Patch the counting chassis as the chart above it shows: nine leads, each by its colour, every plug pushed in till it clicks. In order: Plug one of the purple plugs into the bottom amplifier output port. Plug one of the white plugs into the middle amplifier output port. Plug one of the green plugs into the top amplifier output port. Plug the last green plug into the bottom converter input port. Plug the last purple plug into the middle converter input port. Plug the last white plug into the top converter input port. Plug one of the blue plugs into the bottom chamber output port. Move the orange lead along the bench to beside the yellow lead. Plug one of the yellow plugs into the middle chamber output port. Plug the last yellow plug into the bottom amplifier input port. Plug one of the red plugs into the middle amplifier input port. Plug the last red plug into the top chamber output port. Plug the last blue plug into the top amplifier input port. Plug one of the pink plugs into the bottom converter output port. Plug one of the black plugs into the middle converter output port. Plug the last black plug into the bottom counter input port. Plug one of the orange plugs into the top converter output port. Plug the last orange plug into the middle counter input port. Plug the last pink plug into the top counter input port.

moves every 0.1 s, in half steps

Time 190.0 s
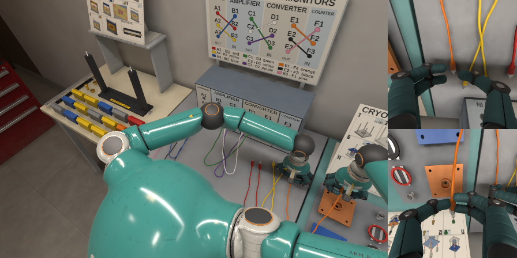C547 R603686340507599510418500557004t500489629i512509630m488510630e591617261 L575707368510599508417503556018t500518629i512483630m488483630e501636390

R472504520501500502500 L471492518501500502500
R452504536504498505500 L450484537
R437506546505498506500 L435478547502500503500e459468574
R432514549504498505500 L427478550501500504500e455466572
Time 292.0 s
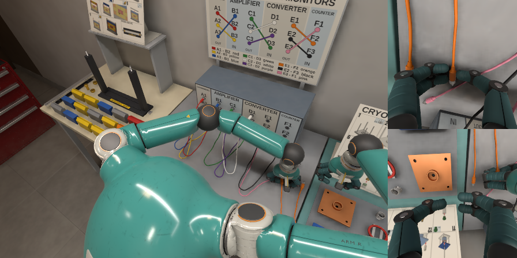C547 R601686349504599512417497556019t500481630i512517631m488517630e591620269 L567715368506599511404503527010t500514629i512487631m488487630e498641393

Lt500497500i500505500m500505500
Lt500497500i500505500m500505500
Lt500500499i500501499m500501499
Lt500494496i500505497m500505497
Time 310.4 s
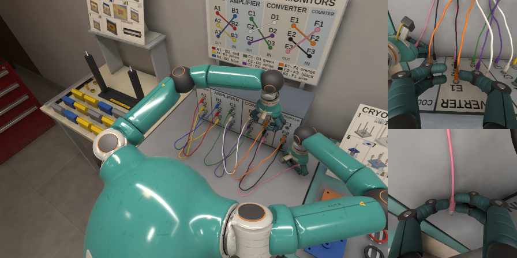C547 R585714384510599508461496592007t500487630i512511630m488511631e599645309 L553670405508599511417500555018t500518629i512483630m488483630e478619420

Rt500499500i500500501m500499499
Rt500504497i500496498m500495497
Rt500511494i500493496m500490495
Rt500514492i500490495m500488494
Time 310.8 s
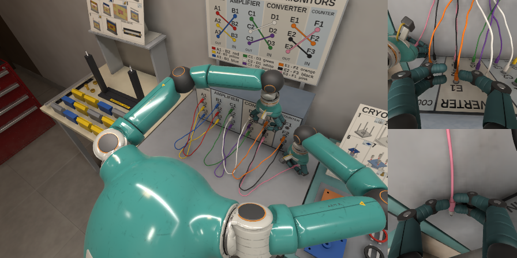C547 R585714384510599508461496592005t500487629i512509629m488510630e599645309 L553670405508599511417500555018t500518629i512483630m488483630e478619420

hold
Rm500489494
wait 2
Ri500490495
R500496500
R500488500
R500472500
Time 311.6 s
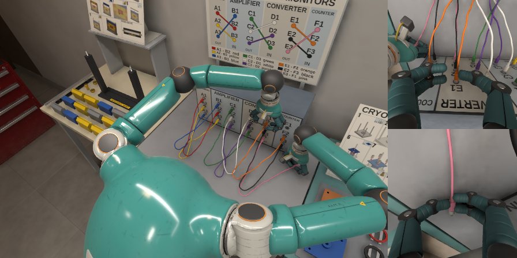C547 R585714384510599508461497592004t500488628i512509629m488510630e600644308 L553670405508599511417500555018t500518629i512483630m488483630e478619420

R500462500
R500464503
R500476500
R500488500
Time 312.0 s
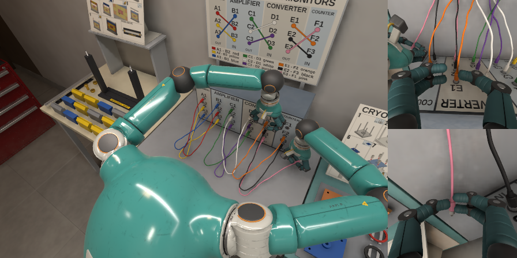C547 R585707384510599508461496592004t500488628i512509630m488510630e600641308 L553670405508599511417500555018t500518629i512483630m488483630e478619420

R500496500
hold
hold
R500488500499496498500 L493500501
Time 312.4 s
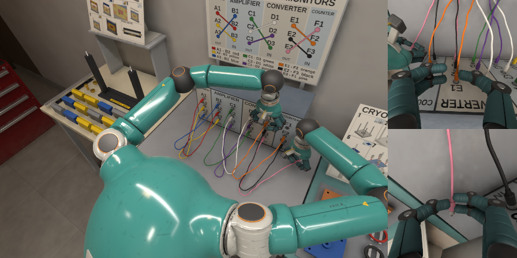C547 R585706384510599508460497592004t500488628i512509630m488509630e600641308 L553670405508599511417500556018t500518629i512483630m488483630e478619420

R499472498497490500500 L483500501e488492510
R497452497497484500500e500490500 L470500504e475490520
R496436498499478498500e499468498 L461500506
R488428502496474498500 L455502508498500501500
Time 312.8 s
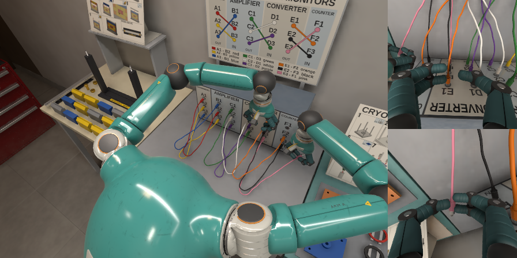C547 R584694383510599508448499585004t500488629i512509630m488509630e600637308 L546670406508599511417500556018t500518629i512483630m488483630e473618424

R485420510497472497500 L455496508
R475440517497470500500 L459502507
R469450525500468500500 L464498506
R463464530500466500500 L465500505
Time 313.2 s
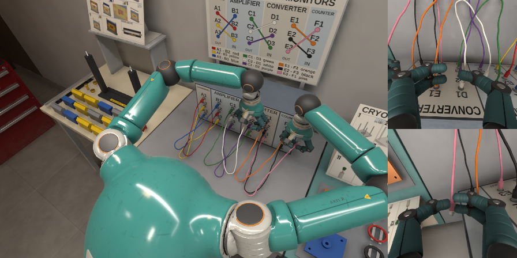C547 R578681388509599509430500571004t500488629i512509630m488509630e598632312 L537670408508599511417500556018t500518629i512483630m488483630e465617429

R459474533500466500500 L468500505498500501500
R461482531500470500500 L473500504
R467486529500474500500 L475500504
R476490522500480500500 L481500502
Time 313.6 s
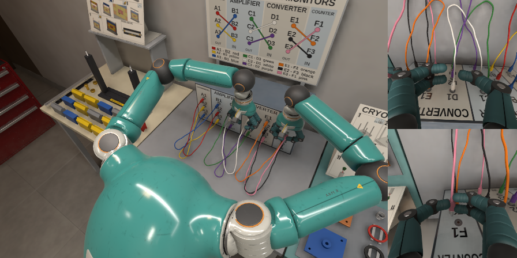C547 R571677394507599510416500554004t500488629i512509630m488509630e597631321 L531670408507599510417501556018t500518629i512483630m488483630e460617433

R483492514500486500500 L488500502
R492496506 L494500499500500503500
hold
L500500500
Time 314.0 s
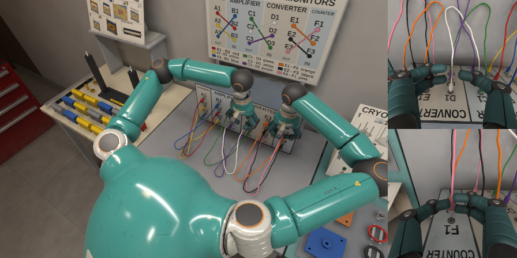C547 R569677396506599510414500551004t500488629i512509630m488509630e596631323 L530670408506599510417500556018t500518629i512483630m488483630e459617433

hold
hold
R501500502
R504500505
R506502511500502500500
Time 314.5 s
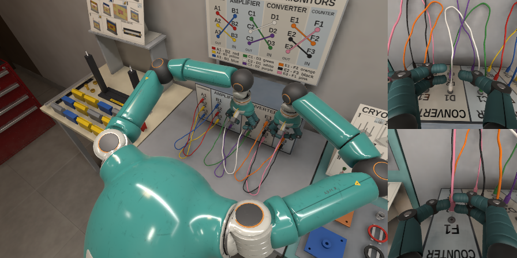C547 R569677396506599510414500551004t500488629i512509630m488509630e596631323 L530670408506599510417500556018t500518629i512483630m488483630e459617433

R508502514502502499500
R508500514502502499500
R509500511
R509500511
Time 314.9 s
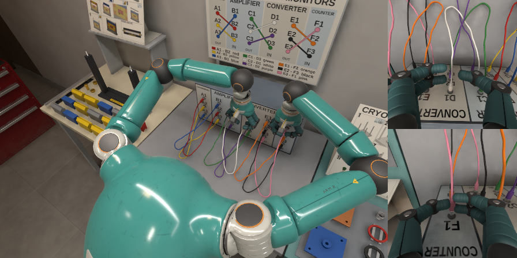C547 R571677399507599510414500552004t500488629i512509629m488510630e595632325 L530670409506599510417500556018t500518629i512483630m488483630e459617433

R507500512
R508498514e496492508
R510498515
R510498515
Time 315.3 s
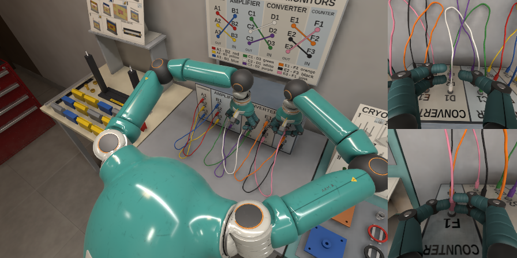C547 R572677400506599510414501552004t500488629i512509629m488509630e595631326 L530670408506599510417500556018t500518629i512483630m488483630e459617433

R510498515
hold
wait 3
Rt500513492m500488494
R505500506t500509495i500494497m500492496
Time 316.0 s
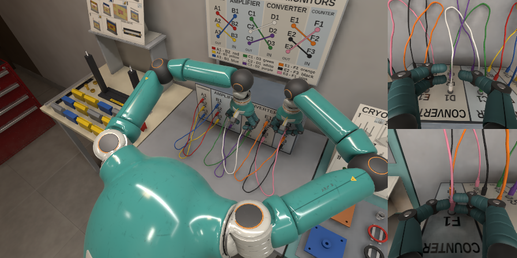C547 R573677401507599510414501552004t500488629i512509629m488509630e595631327 L530670408506599510417500556018t500518629i512483630m488483630e459617433

R503500503t500501499i500502500m500500499
R501500502t500495501i500507501m500506500
R498498501t500494501i500507501m500507500
R496496498i500506501
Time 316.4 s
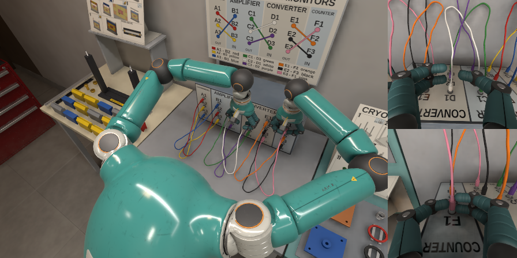C547 R573677401507599511415500552012t500485629i512513630m488513630e595631326 L530670409506599510417500556018t500518629i512483630m488483630e459617433

R494486492t500496500i500504500m500504500 L500498500
R492472486t500498500i500502500 L497494497
R488454479t500499500 L491486495
R482442471t500497500i500503500m500503500 L479476493t500504500i500496500m500496500
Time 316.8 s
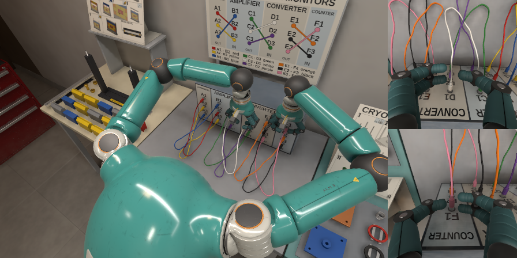C547 R571671398507599511414500552019t500481630i512517630m488517630e595629325 L529668408506599510417500556018t500518629i512483630m488483630e458616433

R473438457500502500500t500489501i500511500m500511500 L460466491t500511501i500489500m500489500
R465444444500504500500 L441460494
R459452430498506501500 L423460497e434472517
R456458423498506501500 L413462501500500500500
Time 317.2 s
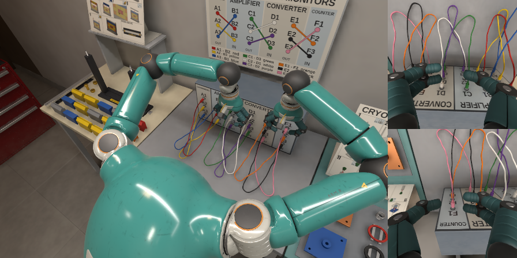C547 R564659386507599511416500554038t500472630i512527631m488527630e596623319 L517660407507599510417500556038t500528630i512473631m488473631e448611436

R455464425 L416466501
R460470432498504501500t500500499e500474464 L424470502t500500499
R470476450498504501500e497474474 L443476502
R481484467e497486487 L463484502
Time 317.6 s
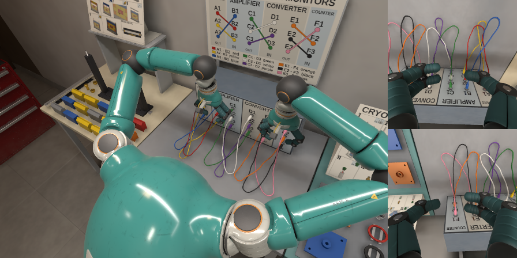C547 R555652372508599511418500557040t500471630i512528631m488528630e596617311 L501654407507599510417500556040t500529629i512472631m488472631e434608438

R492494483 L483494501
R499500496 L496500501
hold
hold
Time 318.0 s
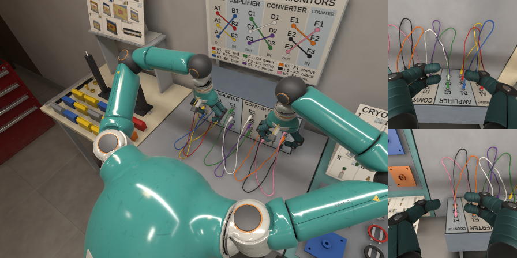C547 R554651370507599511418500557040t500471629i512528631m488528630e596617310 L499653407507599510417500556040t500529629i512472631m488472631e432608438

hold
hold
hold
hold
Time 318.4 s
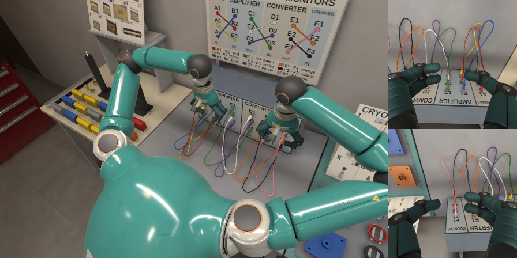C547 R554651370507599511418500557040t500471629i512528631m488528630e596617310 L499653407507599510417500556040t500529629i512472631m488472631e432608438

hold
hold
hold
hold
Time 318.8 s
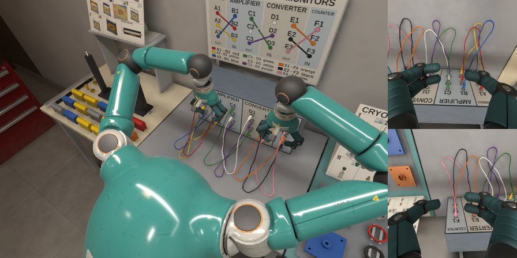C547 R554651370507599511418500557040t500471629i512528631m488528630e596617310 L499653407507599510417500556040t500529629i512472631m488472631e432608438

done
